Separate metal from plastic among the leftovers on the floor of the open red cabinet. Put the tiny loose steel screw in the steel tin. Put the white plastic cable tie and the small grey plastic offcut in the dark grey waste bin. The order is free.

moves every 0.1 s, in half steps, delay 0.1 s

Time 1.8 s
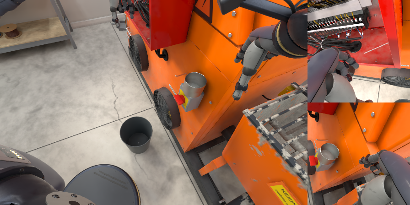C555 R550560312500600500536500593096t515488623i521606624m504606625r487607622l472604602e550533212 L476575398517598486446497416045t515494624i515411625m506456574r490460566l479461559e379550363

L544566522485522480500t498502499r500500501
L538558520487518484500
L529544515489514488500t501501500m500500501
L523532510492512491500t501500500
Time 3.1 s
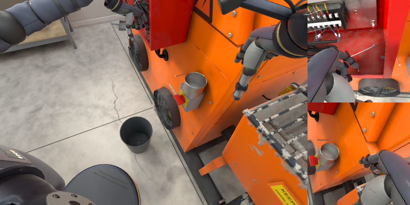C555 R550560312500600500536500593096t515488623i521606624m504606625r487607622l472604602e550533212 L488593403527591469433495426047t515496624i515411624m506456575r490460566l479461559e390564360

L506512492507480508500
L505510494507482508500
L504510495505486507500
L504512495503490505500
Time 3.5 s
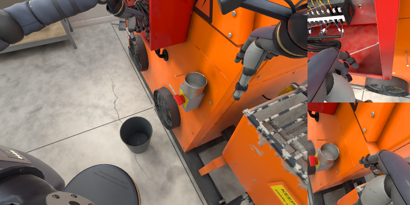C555 R550560312500600500536500593096t515488623i521606624m504606625r487607622l472604602e550533212 L489595401525594477444495417047t515496624i515411624m506456575r490460566l479461559e389563361

hold
L500504500
hold
hold
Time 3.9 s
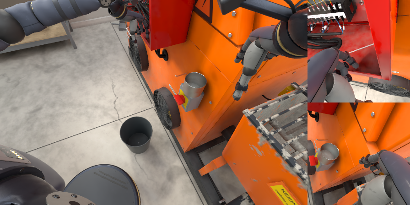C555 R550560312500600500536500593096t515488623i521606624m504606625r487607622l472604602e550533212 L489597401524595480448495415047t515496624i515411624m506456575r490460566l479461559e390562360

hold
L500502500500498500500
hold
L498502499
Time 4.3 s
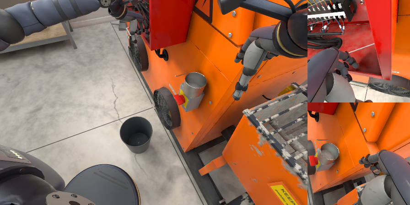C555 R550560312500600500536500593096t515488623i521606624m504606625r487607622l472604602e550533212 L489597401524595480448495415047t515496624i515411624m506456575r490460566l479461559e390563360

L498502499
hold
L500500500
hold
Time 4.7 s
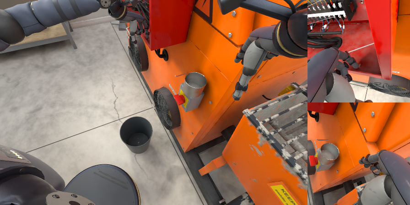C555 R550560312500600500536500593096t515488623i521606624m504606625r487607622l472604602e550533212 L489598401524595480448495414047t515496624i515411624m506456575r490460566l479461559e390563360

L500502500i499500500
L500504500
hold
hold
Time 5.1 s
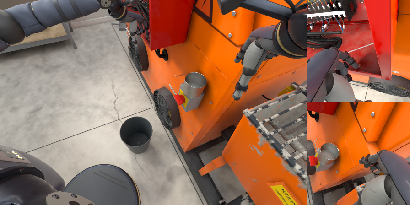C555 R550560312500600500536500593096t515488623i521606624m504606625r487607622l472604602e550533212 L489598401524595480448495414047t515496624i515411624m506456575r490460566l479461559e390563360

hold
hold
L497496500495506503500
L495494503488510506500
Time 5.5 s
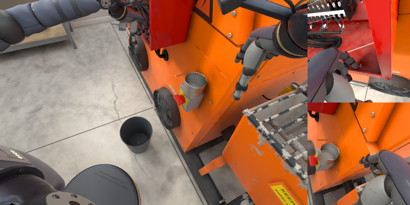C555 R550560312500600500536500593096t515488623i521606624m504606625r487607622l472604602e550533212 L489598401524595480448495415047t515496624i514411624m506456575r490460566l479461559e390563360

L495494503489510504500
L497496500493510502500
L500496497496510502500
L502498497499508502500
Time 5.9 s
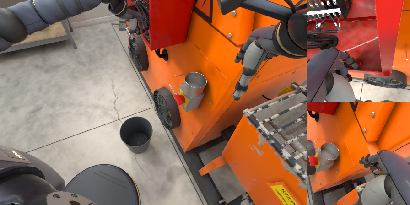C555 R550560312500600500536500593096t515488623i521606624m504606625r487607622l472604602e550533212 L488597401519594471442487420047t515496624i514411624m506456575r490460566l479461559e393562360

L502500497500506500500
L505500497500506500500
L507500495500506500500
L509500495500506500500
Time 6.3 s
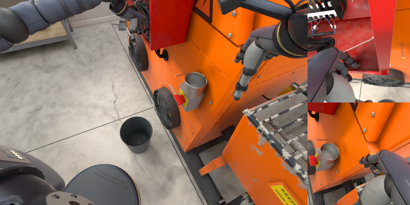C555 R550560312500600500536500593096t515488623i521606624m504606625r487607622l472604602e550533212 L489597400517594470438487423047t515496624i514411624m506456575r490460566l479461559e395561359

L512500494498504499500
L512498494498504499500
L507500498
hold
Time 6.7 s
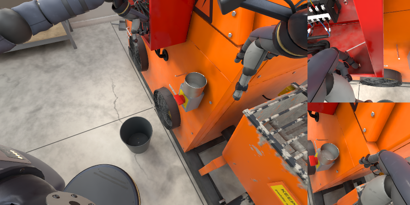C555 R550560312500600500536500593096t515488623i521606624m504606625r487607622l472604602e550533212 L492597399517593469435486425047t515496624i514411624m506456575r490460566l479461559e397561358

hold
hold
L496498499503504500500
L491498498507506501500
L488500496508506499500
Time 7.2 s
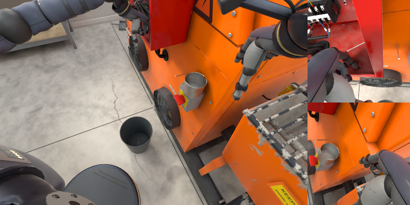C555 R550560312500600500536500593096t515488623i521606624m504606625r487607622l472604602e550533212 L491597399516594469434487426047t515496624i514411624m506456575r490460566l479461559e397561358

L489502491510506497500
L494504488511506496500
L500506487511506496500
L503508490512504494500
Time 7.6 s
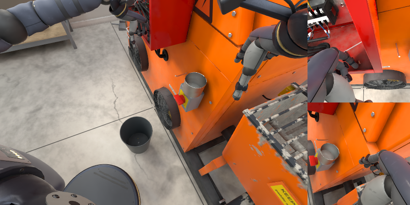C555 R550560312500600500536500593096t515488623i521606624m504606625r487607622l472604602e550533212 L490598398517596476431494428047t515496624i514411624m506456575r490460566l479461559e392563360

L502508491513502493500
L504508495513500490500
L506508502514498486500
L509508507514496486500
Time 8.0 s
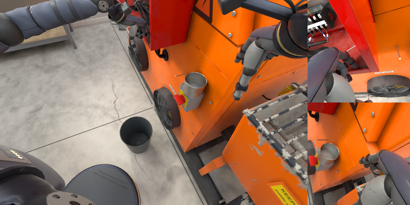C555 R550560312500600500536500593096t515488623i521606624m504606625r487607622l472604602e550533212 L491599396521597485429505429047t515496624i514411624m506456575r490460566l479461559e387566361

L511506509512496489500
L513504510506498492500
L513502510
L513500510
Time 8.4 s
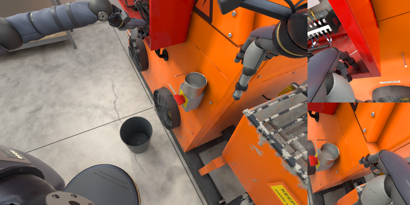C555 R550560312500600500536500593096t515488623i521606624m504606625r487607622l472604602e550533212 L493601398530595493432516429047t515496624i514411624m506456575r490460566l479461559e385569361

L513498510
L509498507
L506500505
L503500502
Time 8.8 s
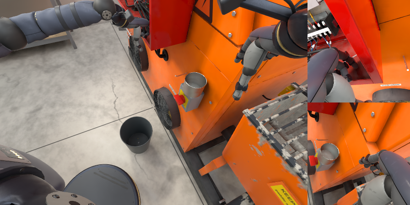C555 R550560312500600500536500593096t515488623i521606624m504606625r487607622l472604602e550533212 L496601400530595493432517429047t515496624i514411624m506456575r490460566l479461559e389568360

L502498501
L497492500494500501500
L496484499490502500500
L494476501486504502500
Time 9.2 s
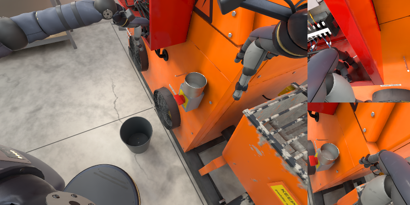C555 R550560312500600500536500593096t515488623i521606624m504606625r487607622l472604602e550533212 L496600401530595492432515428047t515496624i514411624m506456575r490460566l479461559e390568360

L497474500486504502500
L498482499492502501500
hold
hold
